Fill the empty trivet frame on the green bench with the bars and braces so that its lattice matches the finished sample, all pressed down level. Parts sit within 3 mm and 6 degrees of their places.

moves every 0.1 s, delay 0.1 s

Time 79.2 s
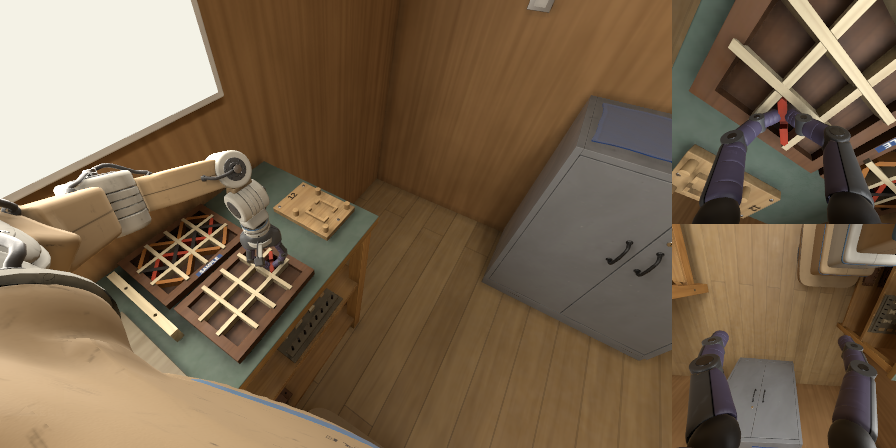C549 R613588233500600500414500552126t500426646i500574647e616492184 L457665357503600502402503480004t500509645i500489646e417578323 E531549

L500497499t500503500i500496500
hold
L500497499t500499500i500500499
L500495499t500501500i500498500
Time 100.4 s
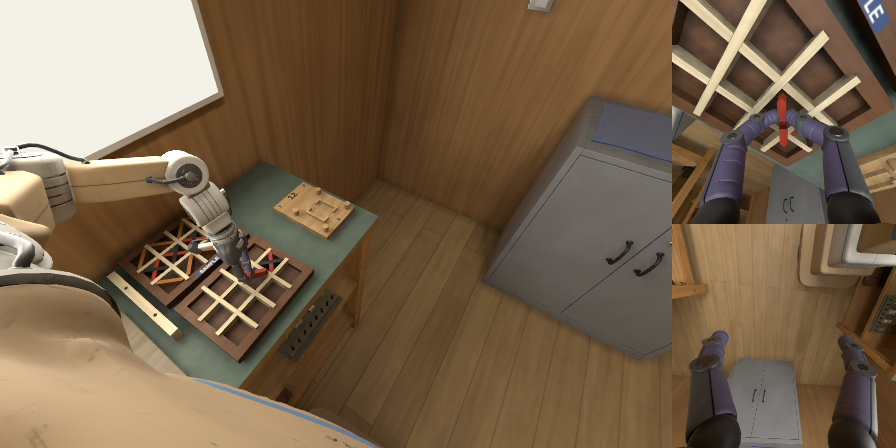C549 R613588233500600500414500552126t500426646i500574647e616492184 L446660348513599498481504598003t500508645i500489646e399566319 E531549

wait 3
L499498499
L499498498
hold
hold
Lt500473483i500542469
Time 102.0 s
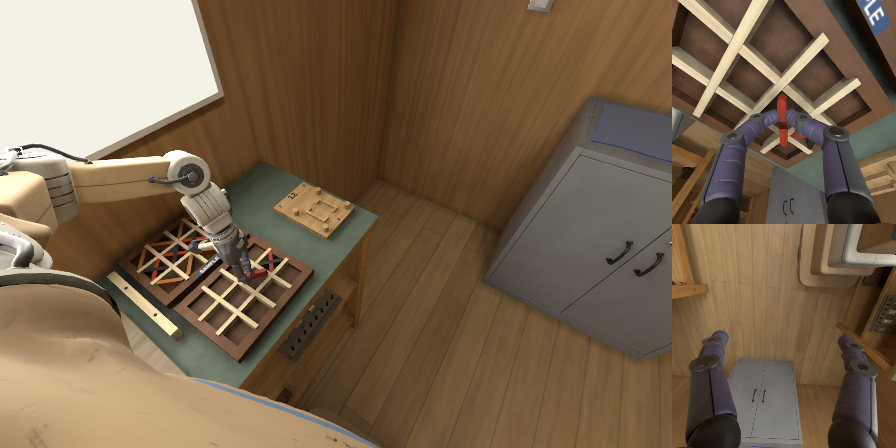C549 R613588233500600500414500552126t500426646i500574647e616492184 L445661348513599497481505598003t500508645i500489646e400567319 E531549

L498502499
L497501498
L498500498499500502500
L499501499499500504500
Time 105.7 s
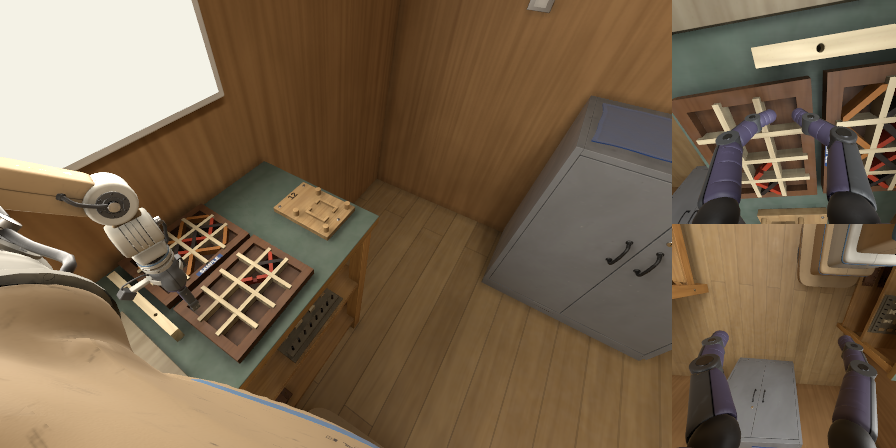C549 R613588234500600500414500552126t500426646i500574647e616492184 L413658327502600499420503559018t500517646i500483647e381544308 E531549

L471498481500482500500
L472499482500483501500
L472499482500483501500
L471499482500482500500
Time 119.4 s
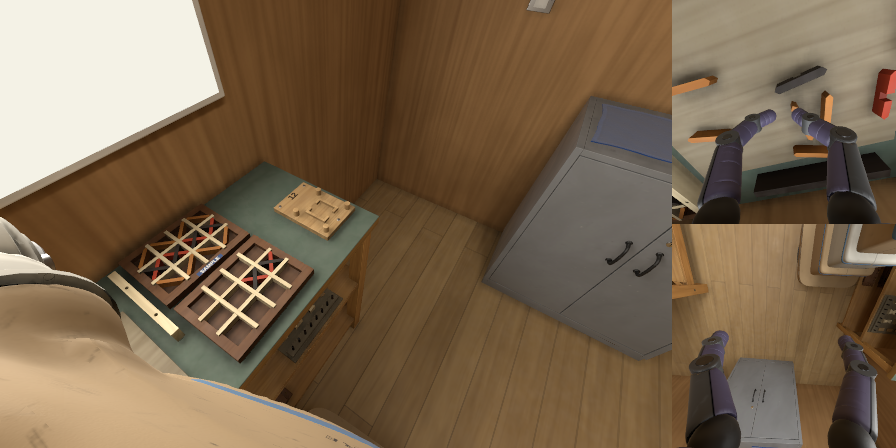C549 R613588234500600500414500552126t500426646i500574647e616492185 L361660258501600499426500433018t500517646i500483647e375554293 E531549

L466500462500494501500
L469502465500494501500
L474502471501495501500
L480501479501497501500
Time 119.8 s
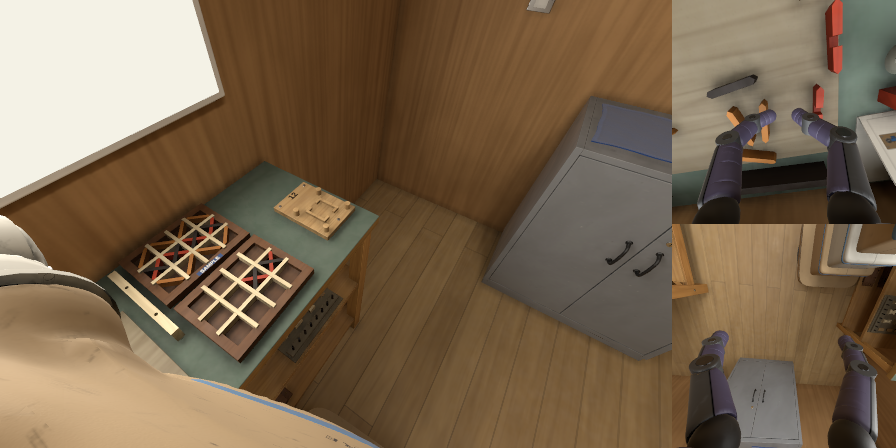C549 R613588234500600500414500552126t500426646i500574647e617492185 L347660242501600499432500427018t500517646i500483647e373563277 E531549

L487501487500498501500
L493500493500499501500
L497499497
hold
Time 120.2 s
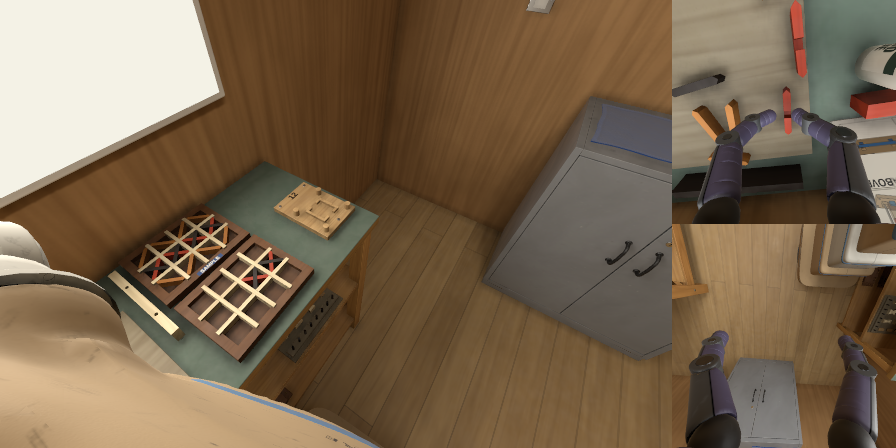C549 R613588234500600500414500552126t500426646i500574647e617492185 L342661237501600500434500425018t500517646i500483647e373565270 E531549

hold
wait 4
L501500500
hold
L501499500
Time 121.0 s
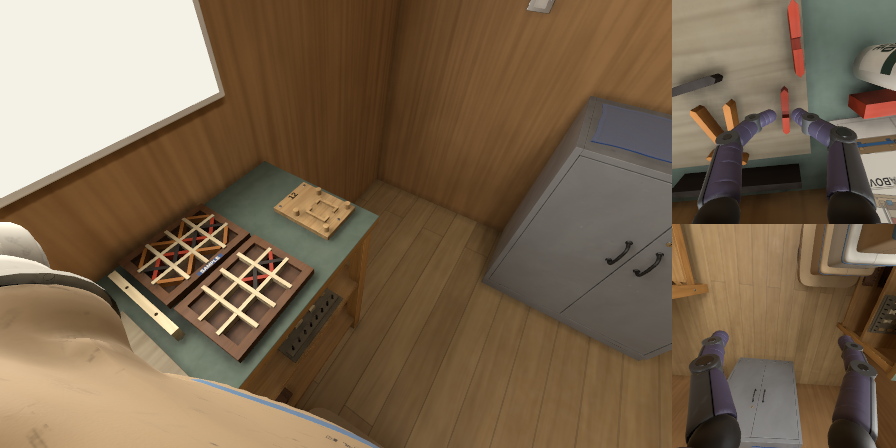C549 R613588234500600500414500552126t500426646i500574647e616492185 L342661237500600500434500425018t500517646i500483647e373565271 E531549

hold
hold
L501502498500499500500
L501505497
L501508497500499500500
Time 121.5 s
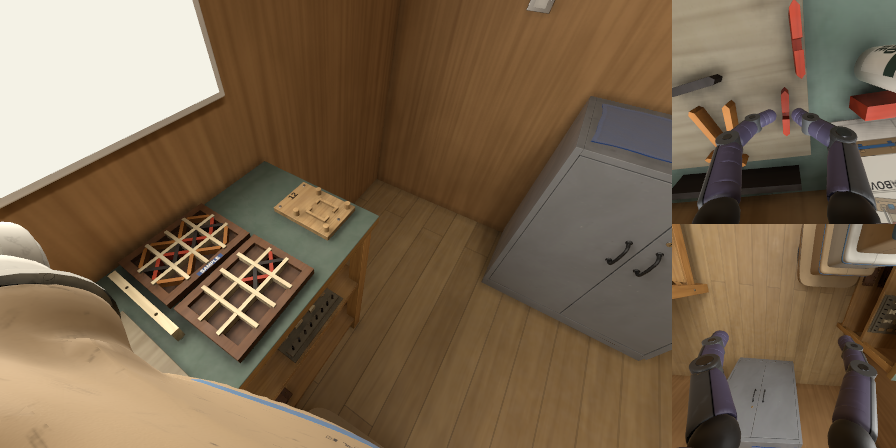C549 R613588234500600500414500552126t500426646i500574647e616492185 L342662237500600500435500424018t500517646i500483647e374565269 E531549

L501509499t500494500i500506500
L501507499
L500503500t500494500i500506500
L500501500t500494500i500506500
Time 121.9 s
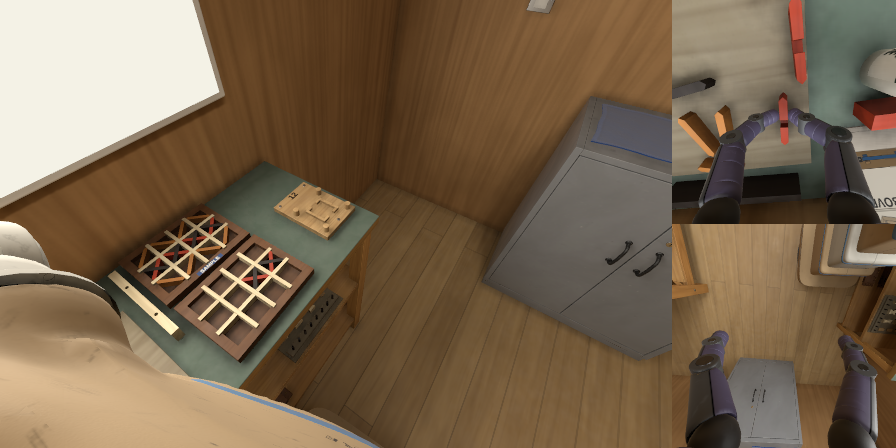C549 R613588234500600500414500552126t500426646i500574647e616492185 L342666236500600500435500424008t500512647i500488647e374567268 E531549

Lt500493497i500510496
Lt500483490i500526485
L501499500t500473483i500539472
L501495500t500471481i500541469
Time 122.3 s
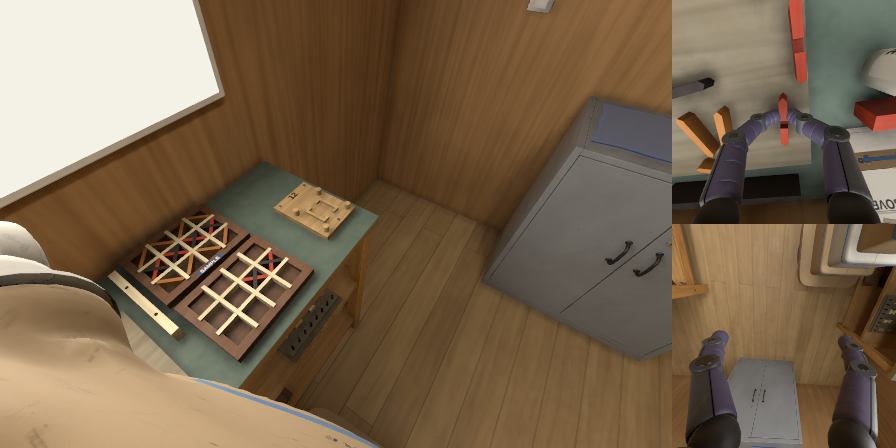C549 R613588234500600500414500552126t500426646i500574647e616492185 L342666236500600500435500424003t500510645i500490646e374567268 E531549

L500491500t500471482i500541470
L501484500
L503479502500501500500
L506483505500504500500
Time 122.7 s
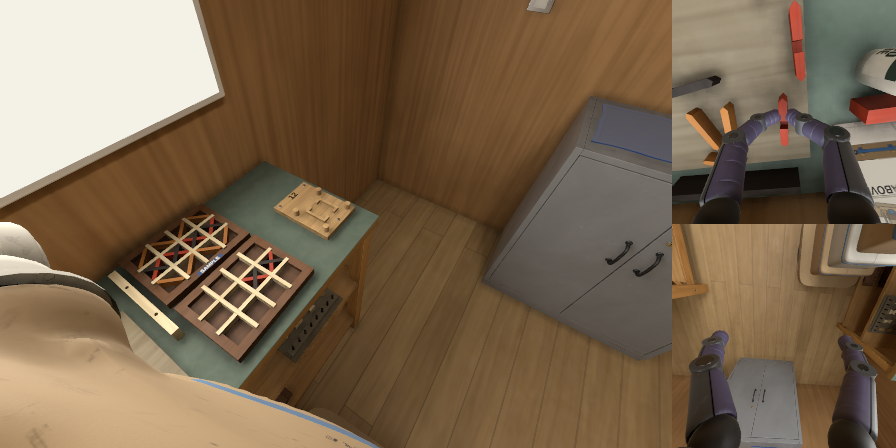C549 R613588234500600500414500552126t500426646i500574647e617492185 L343660237500600500435500424003t500509645i500490646e373564271 E531549

L510492510501507500500
L517496516501511500500
L522497522501515500500
L526498526501517500500
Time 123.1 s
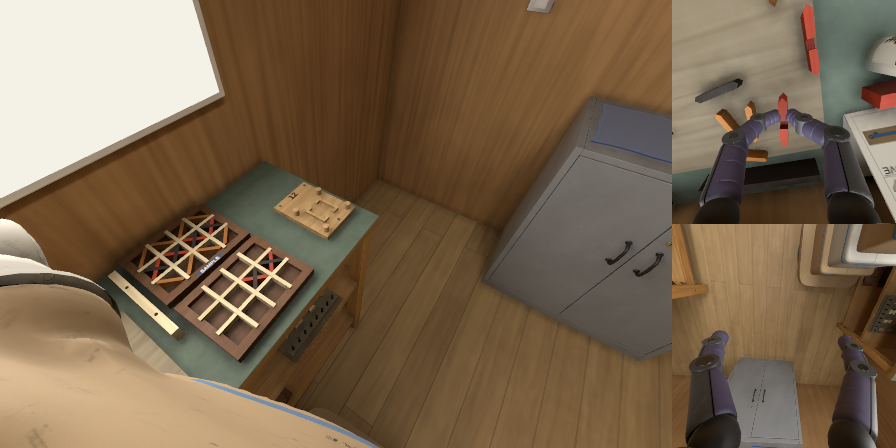C549 R613588234500600500414500552126t500426646i500574647e617492185 L349658244499600501424500436003t500509645i500490646e373561281 E531549

L528498528501518500500
L529498529501519500500
L529498529501519499500
L528499527501519499500
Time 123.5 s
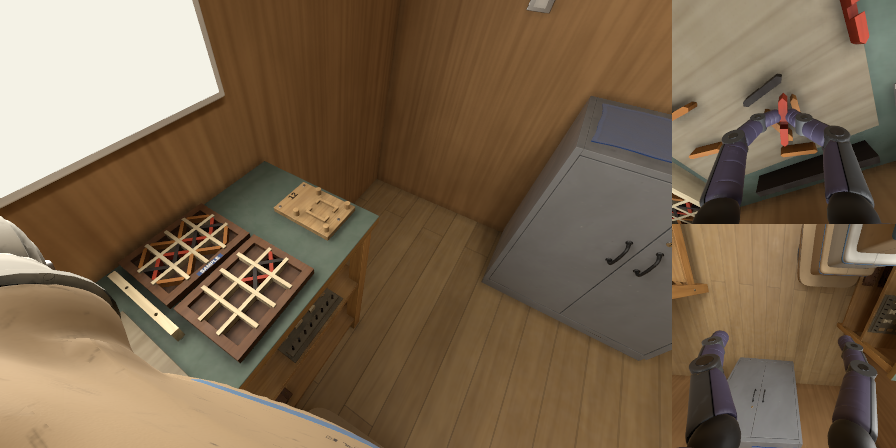C549 R613588234500600500414500552126t500426646i500574647e616492185 L361658256499600503409500459003t500509645i500490646e375553293 E531549

L528499527501519499500
L529499529501519499500
L528499528501519499500
L528499527501519499500
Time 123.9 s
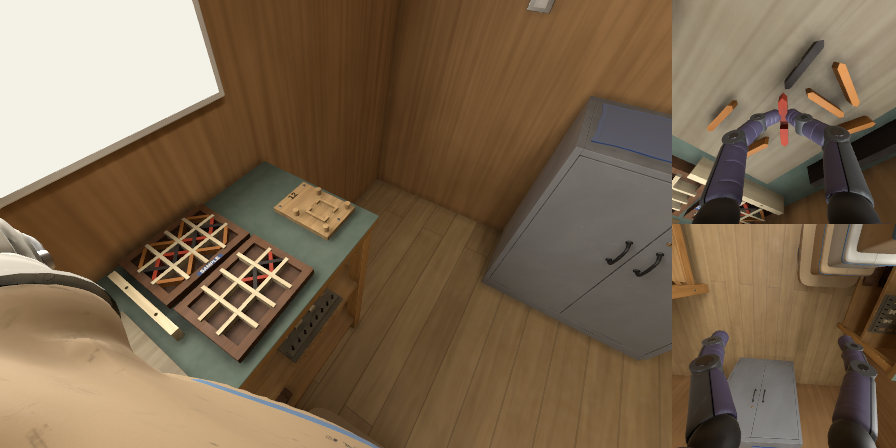C549 R613588234500600500414500552126t500426646i500574647e616492185 L373658269501600504401501486003t500509645i500490646e377545300 E531549

L528499527501518499500
L527499527501518500500
L527499527501518499500
L527499528501518499500
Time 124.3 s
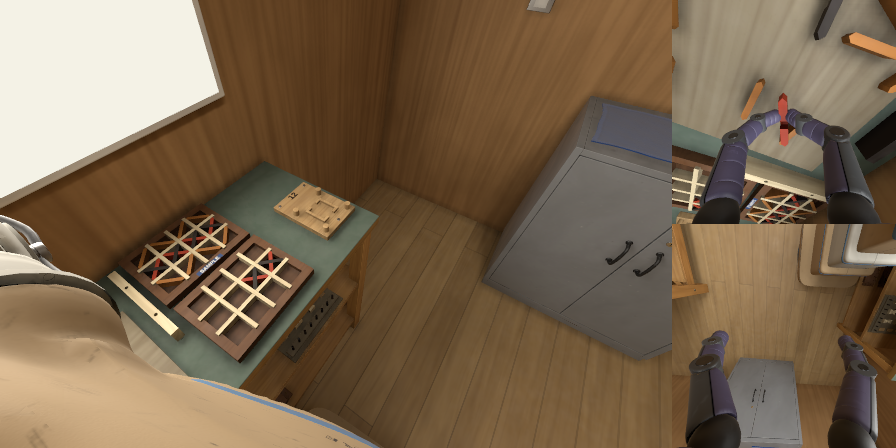C549 R613588234500600500414500552126t500426646i500574647e616492185 L385658281503600505401502514003t500509645i500490646e378539303 E531549

L528498529501519499500
L528496528501519499500e501489500
L527495527501518499500
L527496528501519499500
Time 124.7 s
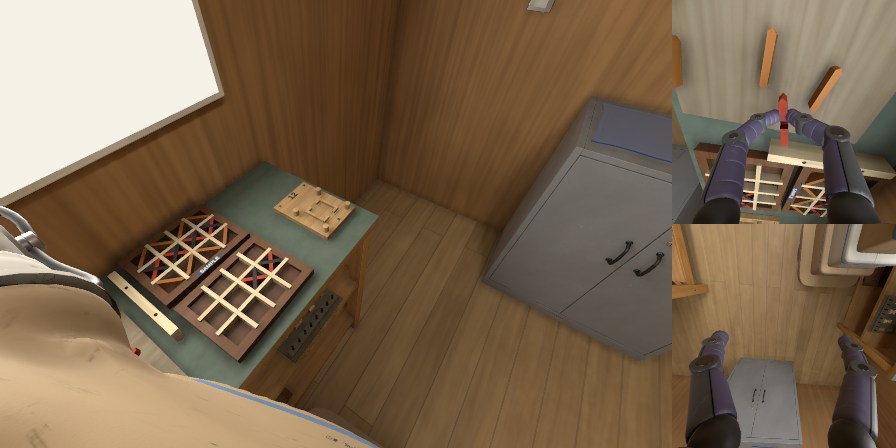C549 R613588234500600500414500552126t500426646i500574647e616492185 L397657294506600506409503541003t500509645i500490646e379534304 E531549

L528498527500519499500
L528498527500518499500
L527498527501518498500
L527498527501518498500
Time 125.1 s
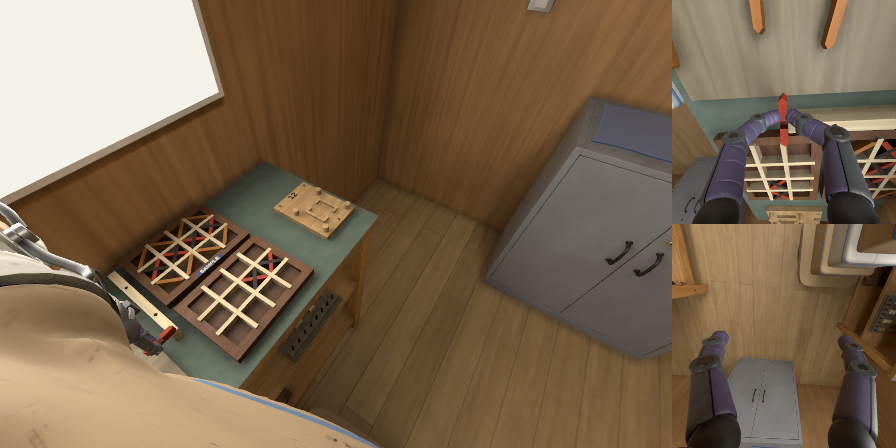C549 R613588234500600500414500552126t500426646i500574647e616492185 L409656306509599505424504565003t500509645i500490646e380535305 E531549

L527499527500518499500
L527499528500518500500
L529499528500519499500
L528501527500519499500
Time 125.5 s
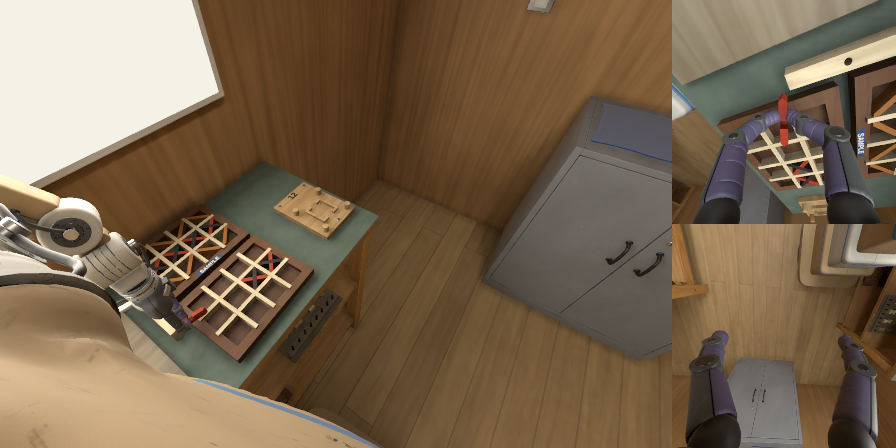C549 R613588234500600500414500552126t500426646i500574647e616492185 L421656319512599502445505584003t500509645i500490646e381542307 E531549

L527504527501518499500
L525504526501517499500
L523503523500516499500
L520502519500513499500
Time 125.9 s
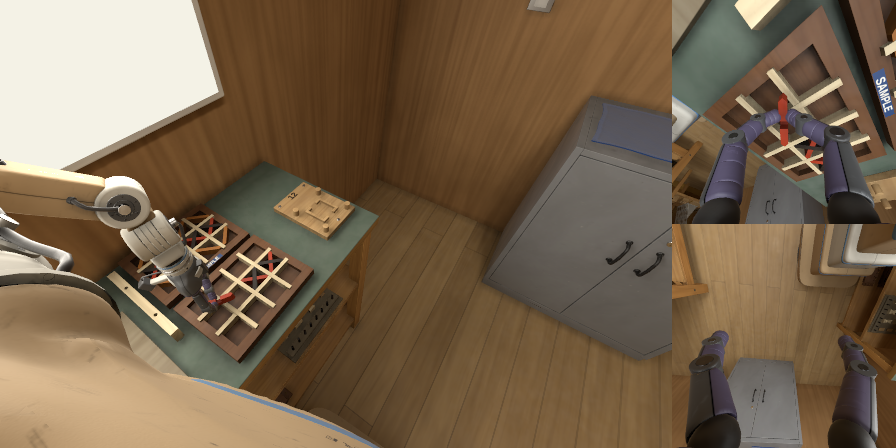C549 R613588234500600500414500552126t500426646i500574647e616492184 L432658330514599499469505595003t500509645i500490646e385554311 E531549

L515502514500510500500
L510502508500507500500
L506502504501503500500
L502500501501501500500
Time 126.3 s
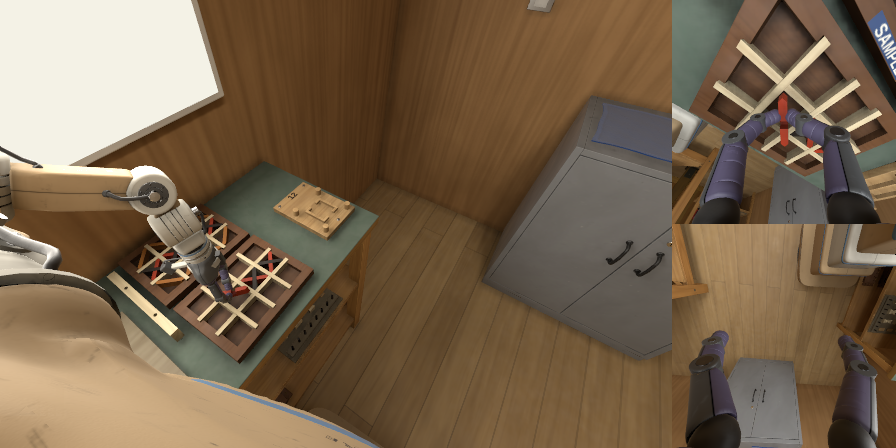C549 R613588233500600500414500552126t500426646i500574647e616492184 L437660335514599498480505598003t500509645i500490646e389560313 E531549

hold
L500499499
hold
hold
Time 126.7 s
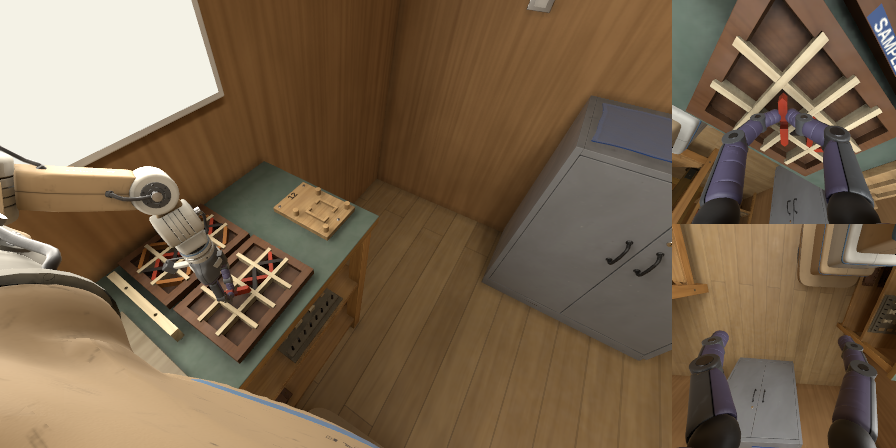C549 R613588234500600500414500552126t500426646i500574647e616492184 L437660335514599498480505598003t500509645i500490646e389560313 E531549

hold
hold
Li500542469
L499498498
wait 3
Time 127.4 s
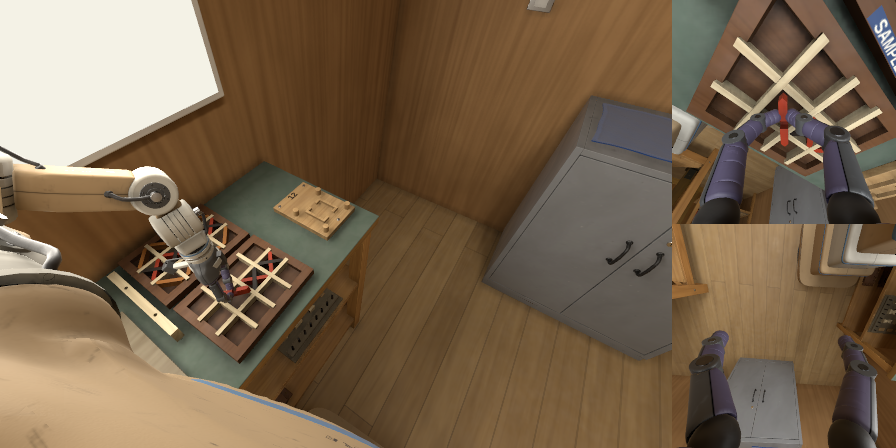C549 R613588234500600500414500552126t500426646i500574647e616492184 L437660335514599498480505598003t500509645i500490646e389560313 E531549

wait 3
L500501499
L501503498499500501500
L500503498
L499503499
L498502498
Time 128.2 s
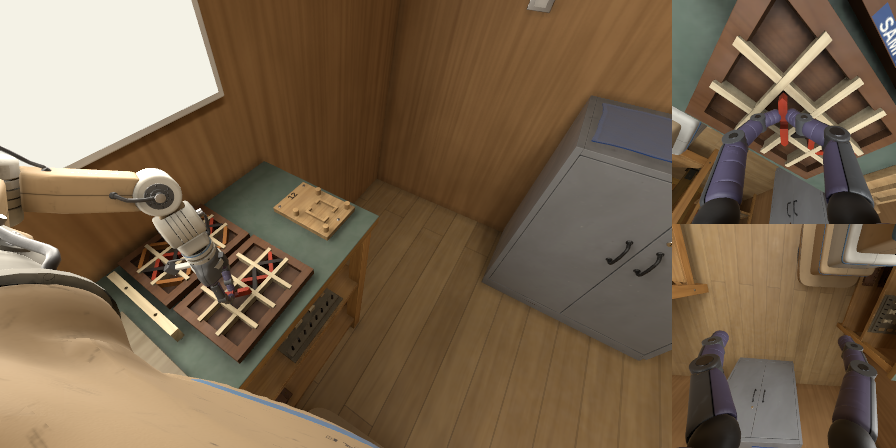C549 R613588234500600500414500552126t500426646i500574647e616492184 L437661335513599497480506598003t500509645i500490646e390561313 E531549

L497501498
L498501499500500502500
L500501499500500504500
L501502499499500505500
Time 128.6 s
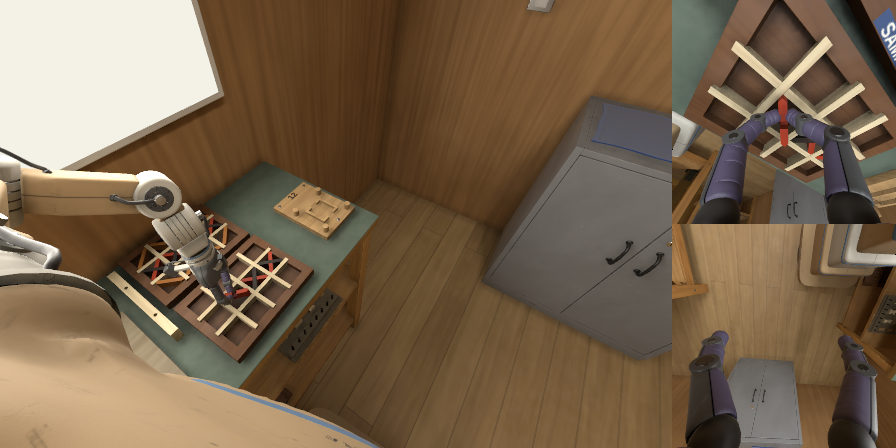C549 R613588234500600500414500552126t500426646i500574647e616492184 L436663335511599497480506598003t500509645i500490646e391563314 E531549

L501502499499500505500
L501502499499500505500
L502502499499500504500
L501502499
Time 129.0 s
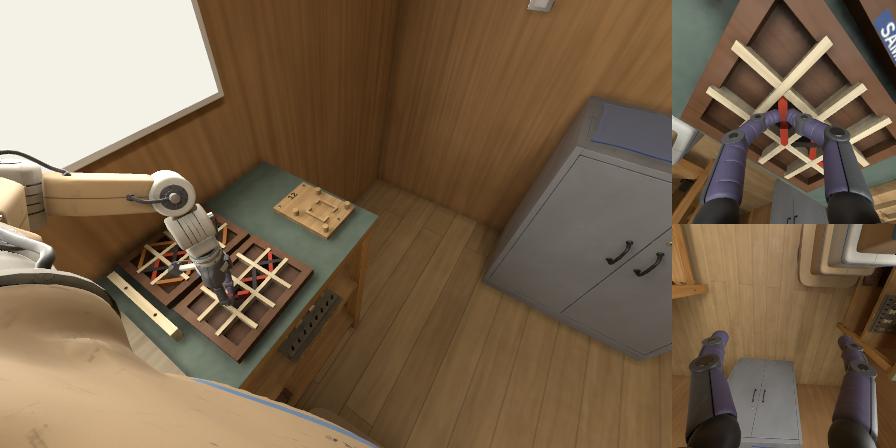C549 R613588233500600500414500552126t500426646i500574647e616492184 L437664335504600495480506598003t500509645i500490646e395566316 E531549

L501502499500500501500
L500501499
hold
hold
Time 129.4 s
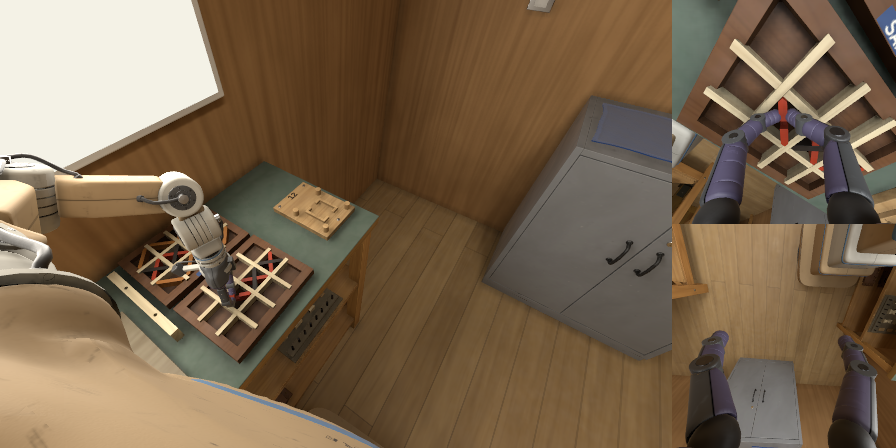C549 R613588234500600500414500552126t500426646i500574647e616492184 L437665334502600495480506598003t500509645i500490646e396567316 E531549

Lt500478488i500534478
Lt500492497i500513495
L500499499t500501500i500499500
Lt500503500i500497500
Lt500504499i500496499
Li500497500
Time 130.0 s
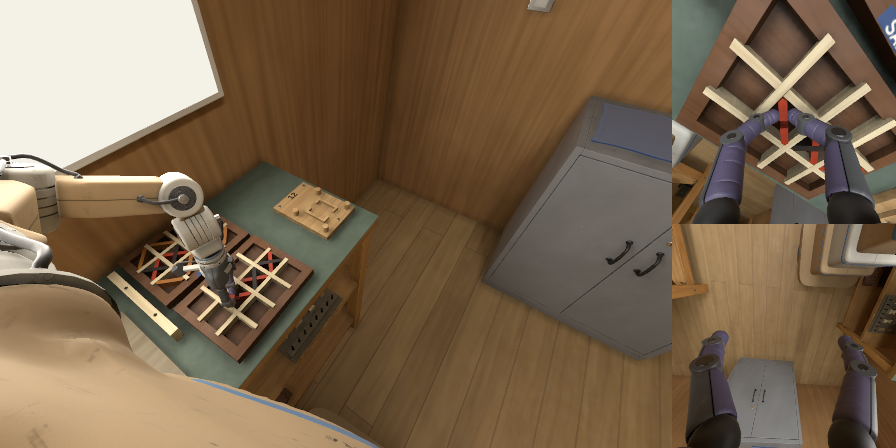C549 R613588234500600500414500552126t500426646i500574647e616492184 L437665335502600495480506598009t500512645i500487646e396567316 E531549

hold
Li500497501
Lt500503501
L499498499
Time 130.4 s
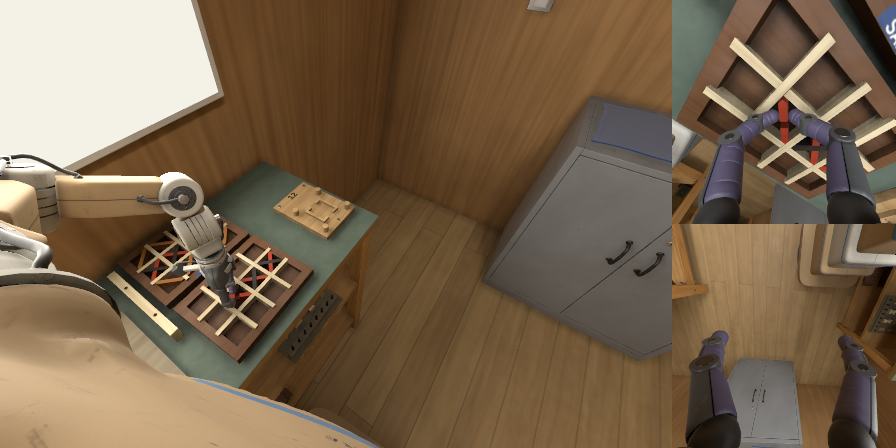C549 R613588233500600500414500552126t500426646i500574647e616492184 L437665335502600495480506598010t500513644i500487646e396567316 E531549

Li500496501
L499498499t500503501
L499497499t500505502i500494501
L499495499t500506502i500494501
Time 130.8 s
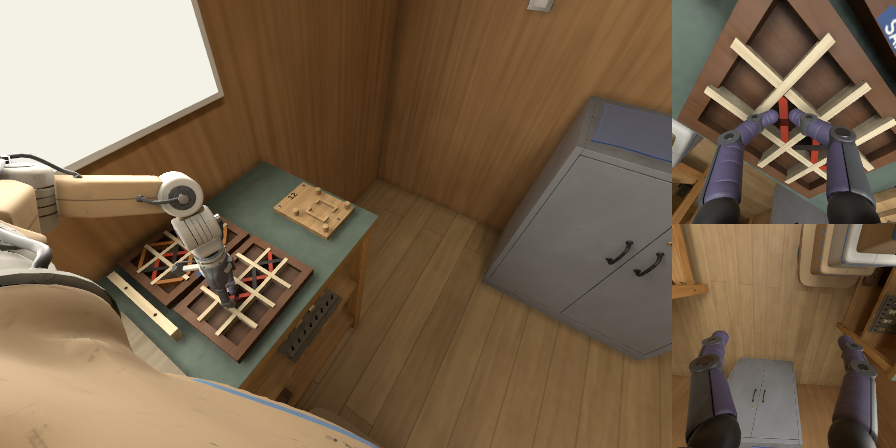C549 R613588233500600500414500552126t500426646i500574647e616492184 L437665334502600495480506598012t500514645i500486646e395567316 E531549

L499494499t500506502i500494501
L499492498t500506501i500495501
L498490496501499500500i500498500
L494491491500497500500t500501500i500502500
